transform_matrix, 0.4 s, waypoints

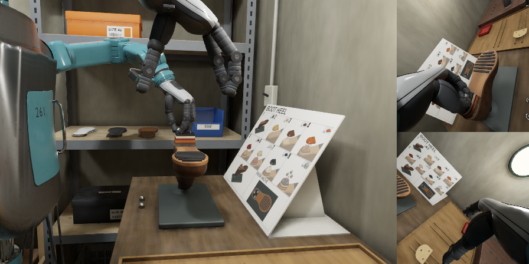R 388 -310 318, 0 0 -100, 100 0 0, 96, tips 15 -12 123, 21 106 124, 4 106 125. L 451 103 200, 0 0 -100, -78 63 0, 8, tips 14 -34 124, 24 -57 125, 6 -57 125. Base. Camera 308 -702 314, 24 96 -15, 97 -24 2
right matrix: 0.000 1.000 0.000 0.388 1.000 0.000 0.000 -0.310 0.000 0.000 -1.000 0.318; gripper: 0.096; thumb: 0.015 -0.012 0.123; index: 0.021 0.106 0.124; middle: 0.004 0.106 0.125
left matrix: -0.627 -0.779 -0.002 0.451 -0.779 0.627 0.002 0.103 0.000 0.003 -1.000 0.200; gripper: 0.008; thumb: 0.014 -0.034 0.124; index: 0.024 -0.057 0.125; middle: 0.006 -0.057 0.125
base: 0.000 0.000 0.000

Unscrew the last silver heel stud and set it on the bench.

left matrix: 0.159 -0.987 -0.003 0.453 -0.987 -0.159 0.001 0.103 -0.002 0.003 -1.000 0.199; gripper: 0.000; thumb: 0.017 -0.042 0.121; index: 0.023 -0.054 0.123; middle: 0.006 -0.053 0.123
